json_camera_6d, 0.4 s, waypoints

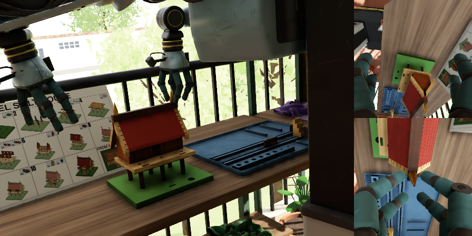R -2 -64 1012, 7 96 29, -63 -18 76, 21, tips 19 -18 131, 19 19 131, -19 14 131, -19 -15 131. L -273 2 738, 25 89 37, -73 -8 68, 112, tips 19 66 131, 19 -66 131, -19 -66 131, -19 66 131. Base. Camera 398, -11 -97 -23
{"right": {"position": [-0.002, -0.064, 1.012], "rotation": [-0.775, 0.233, -0.587, -0.627, -0.179, 0.758], "gripper": 0.021, "thumb": [0.019, -0.018, 0.131], "index": [0.019, 0.019, 0.131], "middle": [-0.019, 0.014, 0.131], "ring": [-0.019, -0.015, 0.131]}, "left": {"position": [-0.273, 0.002, 0.738], "rotation": [-0.637, 0.439, -0.634, -0.731, -0.081, 0.678], "gripper": 0.112, "thumb": [0.019, 0.066, 0.131], "index": [0.019, -0.066, 0.131], "middle": [-0.019, -0.066, 0.131], "ring": [-0.019, 0.066, 0.131]}, "base": [0.000, 0.000, 0.000]}

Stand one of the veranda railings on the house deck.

{"right": {"position": [-0.002, -0.077, 1.008], "rotation": [-0.776, 0.235, -0.585, -0.626, -0.180, 0.759], "gripper": 0.020, "thumb": [0.019, -0.018, 0.131], "index": [0.019, 0.019, 0.131], "middle": [-0.019, 0.018, 0.131], "ring": [-0.019, -0.017, 0.131]}, "left": {"position": [-0.273, 0.001, 0.737], "rotation": [-0.632, 0.440, -0.638, -0.735, -0.079, 0.673], "gripper": 0.111, "thumb": [0.019, 0.066, 0.131], "index": [0.019, -0.065, 0.131], "middle": [-0.019, -0.065, 0.131], "ring": [-0.019, 0.066, 0.131]}, "base": [0.000, 0.000, 0.000]}
